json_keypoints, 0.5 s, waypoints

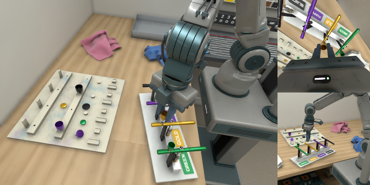R 372 322 951, 0 0 -100, -76 65 0, 21. Base. Camera 441 654 1341, 3 -72 -70, -99 -13 9
{"arm": {"points": [372.2, 322.8, 1070.7, 388.0, 309.1, 950.8, 356.7, 335.6, 950.6]}, "base": [0.0, 0.0, 0.000]}

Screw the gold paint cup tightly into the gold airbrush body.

{"arm": {"points": [372.3, 322.9, 1058.5, 379.6, 315.2, 938.5, 365.5, 329.6, 938.4]}, "base": [0.1, 0.0, 0.000]}
